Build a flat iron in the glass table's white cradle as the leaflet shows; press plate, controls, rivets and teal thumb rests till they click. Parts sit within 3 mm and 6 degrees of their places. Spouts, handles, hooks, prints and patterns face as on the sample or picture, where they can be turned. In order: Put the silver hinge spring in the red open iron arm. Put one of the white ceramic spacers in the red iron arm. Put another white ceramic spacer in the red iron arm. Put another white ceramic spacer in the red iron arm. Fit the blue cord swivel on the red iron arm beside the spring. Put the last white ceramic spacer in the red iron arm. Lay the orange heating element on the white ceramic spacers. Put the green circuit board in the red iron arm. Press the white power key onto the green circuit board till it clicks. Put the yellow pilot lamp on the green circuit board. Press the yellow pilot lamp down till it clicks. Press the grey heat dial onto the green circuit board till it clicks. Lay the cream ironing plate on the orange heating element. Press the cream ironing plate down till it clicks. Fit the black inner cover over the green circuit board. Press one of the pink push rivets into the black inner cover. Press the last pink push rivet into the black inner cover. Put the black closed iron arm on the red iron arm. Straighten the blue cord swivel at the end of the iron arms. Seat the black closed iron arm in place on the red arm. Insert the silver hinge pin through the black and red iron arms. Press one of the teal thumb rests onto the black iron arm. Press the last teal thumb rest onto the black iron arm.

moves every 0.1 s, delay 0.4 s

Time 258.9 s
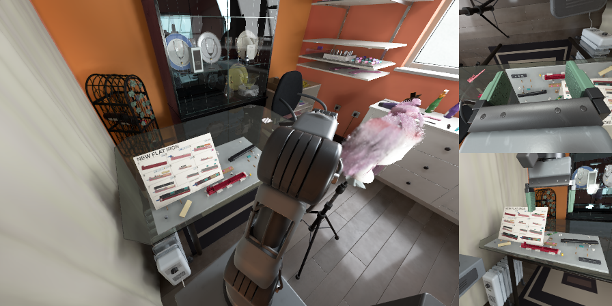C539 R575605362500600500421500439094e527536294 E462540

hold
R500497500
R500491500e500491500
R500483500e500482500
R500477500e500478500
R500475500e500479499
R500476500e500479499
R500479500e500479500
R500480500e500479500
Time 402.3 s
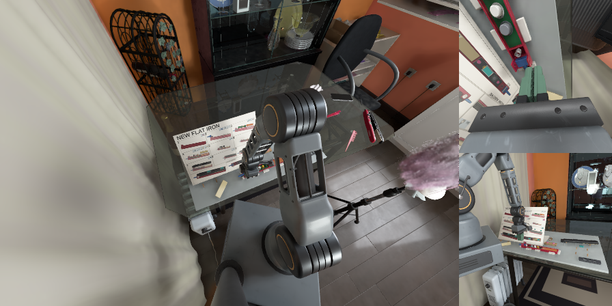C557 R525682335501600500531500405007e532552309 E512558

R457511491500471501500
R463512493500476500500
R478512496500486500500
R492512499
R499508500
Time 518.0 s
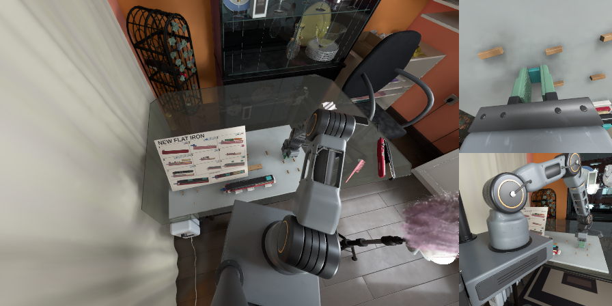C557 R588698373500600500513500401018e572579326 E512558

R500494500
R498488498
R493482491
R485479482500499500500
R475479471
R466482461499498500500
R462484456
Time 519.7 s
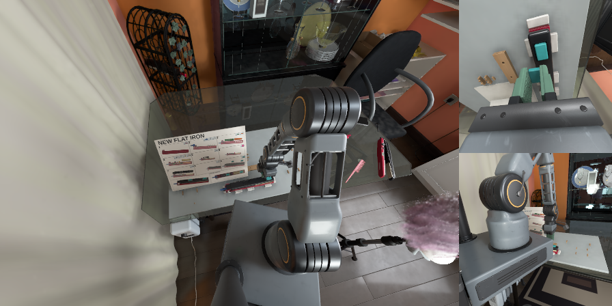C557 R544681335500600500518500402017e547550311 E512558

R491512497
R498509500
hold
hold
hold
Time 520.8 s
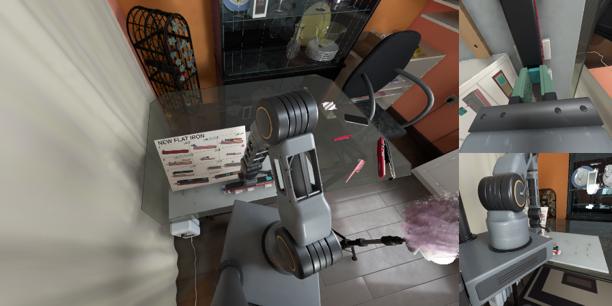C557 R525686327500600499521499402017e530553311 E512558

hold
hold
R500504500
R500507500
R500511500
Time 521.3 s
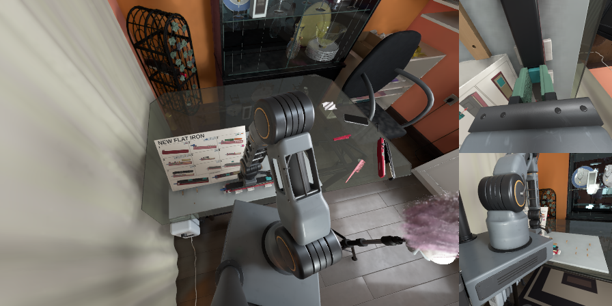C557 R524688328500600499521499402017e529555312 E512558

R500514500
R500514500500500500500
R500513500
R500510500
R500506500
R500503500
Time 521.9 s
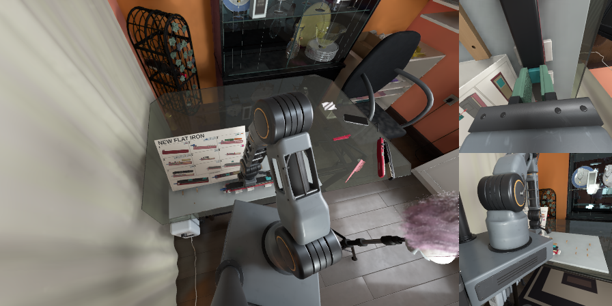C557 R524689328500600500521500402017e529556313 E512558

R500501500
hold
hold
R500499500
R500498500
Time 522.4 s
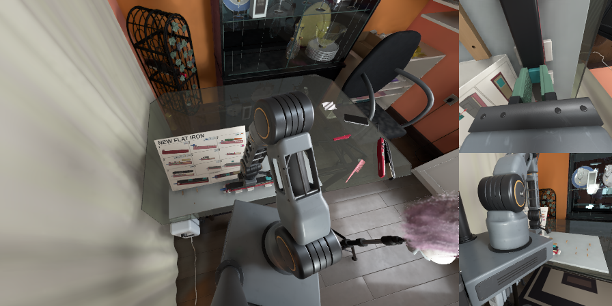C557 R524688328500600500521500402017e529555312 E512558

R500498500
hold
hold
R500500500
R500501499500500500510
R500501500500500500509
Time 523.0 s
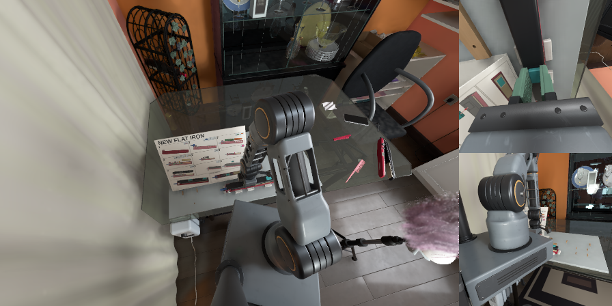C557 R524688328500600500521500402017e529555312 E512558

R500501500
hold
hold
hold
R500494500
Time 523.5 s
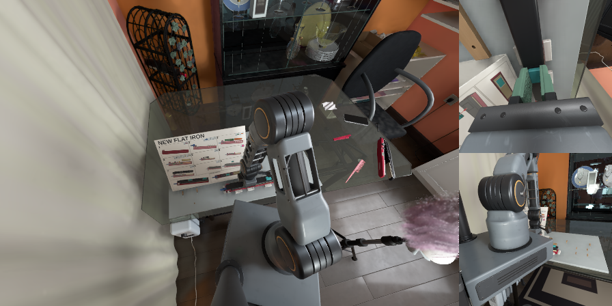C557 R524688327500600500521500402021e529555312 E512558

R500487499
R500476498
R501466497500500500540
R502462494500500500540
R502464492500500500540
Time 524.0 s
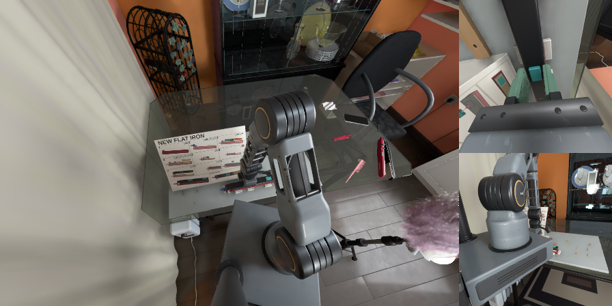C557 R524686327500600500521500402026e529554311 E512558

R501473493500500500540
R501483495500500500540
R501493497499500500540
R500498500500500500532
hold
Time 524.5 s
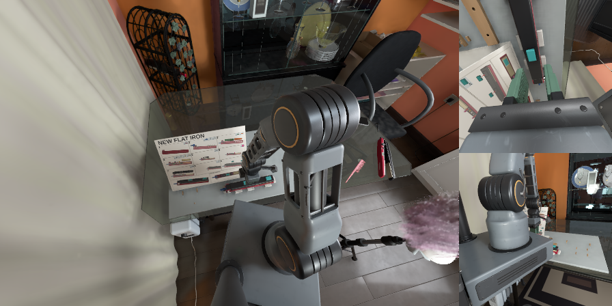C557 R525669325500600500521500402034e534541297 E512558

hold
hold
hold
hold
hold
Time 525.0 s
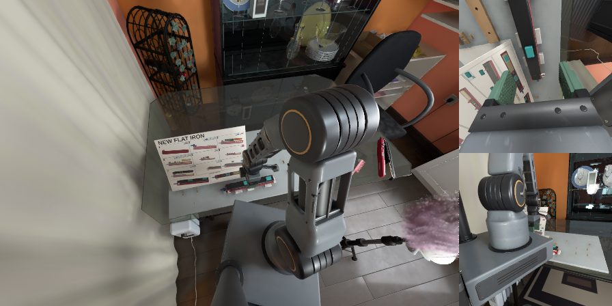C557 R525666324500600500521500402079e536538292 E512558

hold
hold
hold
hold
hold
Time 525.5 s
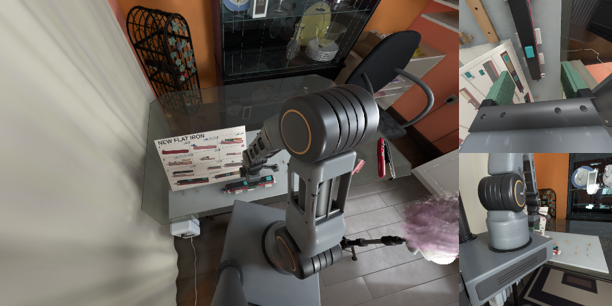C557 R525666324500600500521500402080e536538292 E512558

hold
hold
hold
hold
hold
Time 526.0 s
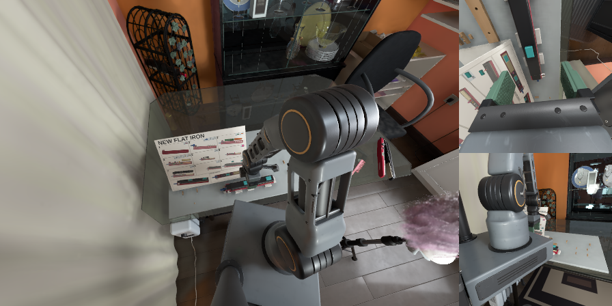C557 R525666324500600500521500402080e536538292 E512558

done
